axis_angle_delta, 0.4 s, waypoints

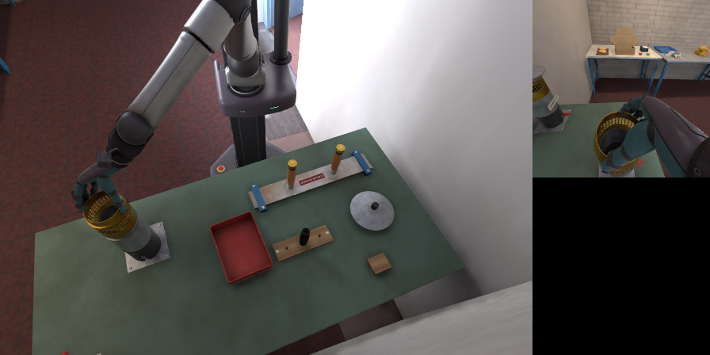R 527 -432 308, 52 -15 -84, -22 -98 3, 88, tips 15 -9 124, 21 93 126, 5 94 125, -13 95 121, -27 88 109. Base. Camera 926 -69 987, -51 8 -86, 18 98 -2

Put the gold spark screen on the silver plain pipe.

position: 0.0 0.0 -1.2; gripper: 7.3; thumb: 0.0 3.0 0.4; index: -0.1 -1.9 0.0; middle: -0.1 -0.9 0.0; ring: 0.2 -0.6 0.0; little: 0.0 0.2 0.0
